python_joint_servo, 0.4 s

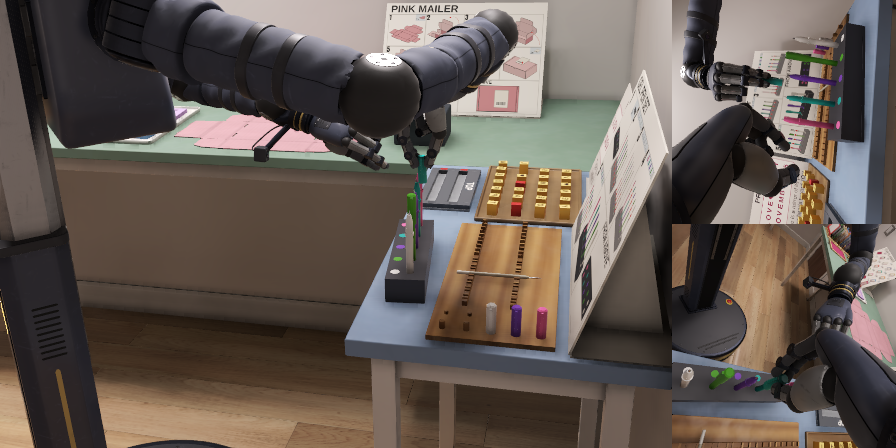R joints 69 57 -69 93 115 -90 -86, 461 -257 188, 1 0 -100, -50 87 0, 4, tips 15 38 124, 24 57 125, 7 57 125, -10 43 56, -22 41 51. L joints 43 29 -78 113 3 -29 4, 473 -92 129, 70 -31 -64, 7 93 -37, 9, tips 15 -30 124, 16 -64 125, 6 -44 74, -10 -41 66, -22 -39 59. Torso joints 735. Base. Camera -205 -1308 615, 40 83 -39, 89 -45 -5
right.servo_j([1.196, 1.000, -1.205, 1.616, 2.014, -1.574, -1.500])
right.gripper.move(0.004)
right.move_thumb(0.015, 0.038, 0.124)
right.move_index(0.024, 0.057, 0.125)
right.move_middle(0.007, 0.057, 0.125)
right.move_ring(-0.010, 0.043, 0.056)
right.move_little(-0.022, 0.041, 0.051)
left.servo_j([0.758, 0.510, -1.369, 1.979, 0.045, -0.514, 0.064])
left.gripper.move(0.009)
left.move_thumb(0.015, -0.030, 0.124)
left.move_index(0.016, -0.064, 0.125)
left.move_middle(0.006, -0.044, 0.074)
left.move_ring(-0.010, -0.041, 0.066)
left.move_little(-0.022, -0.039, 0.059)
torso.move(0.735)
base.move(0.000, 0.000, 0.000)

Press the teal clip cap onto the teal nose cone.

right.servo_j([1.206, 0.910, -1.207, 1.596, 1.989, -1.565, -1.452])
right.gripper.move(0.000)
right.move_thumb(0.016, 0.048, 0.120)
right.move_index(0.023, 0.051, 0.123)
right.move_middle(0.006, 0.051, 0.123)
right.move_little(-0.021, 0.041, 0.051)
left.move_thumb(0.016, -0.030, 0.124)
left.move_index(0.015, -0.063, 0.125)
left.move_middle(0.006, -0.043, 0.073)
left.move_little(-0.021, -0.040, 0.058)
